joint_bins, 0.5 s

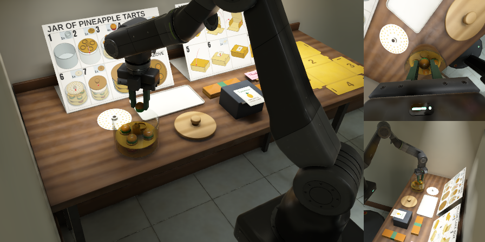R joints -29 42 76 0 62 74, 573 206 133, 0 0 -100, -71 -71 0, 29. Torso joints 478. Base. Camera -199 518 739, 67 -40 -63, -48 -87 4

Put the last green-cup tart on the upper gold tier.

128 137 133 128 115 128 67 128 128 128 128
